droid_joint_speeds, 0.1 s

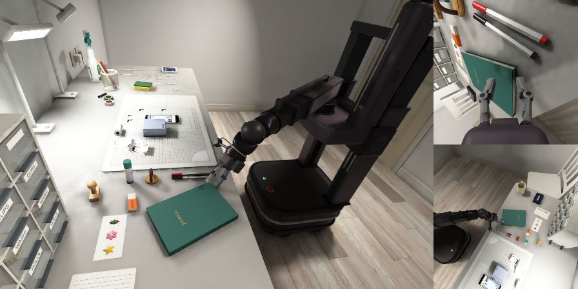R joints -37 91 90 -12 -51 108, 696 444 33, 60 25 -76, -70 -30 -65, 36. Torso joints 422. Camera 841 930 527, -23 -79 -57, -97 20 11

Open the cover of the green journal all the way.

[0.03, 0.028, 0.028, 0.10, -0.09, -0.13, 0.49, -0.001]
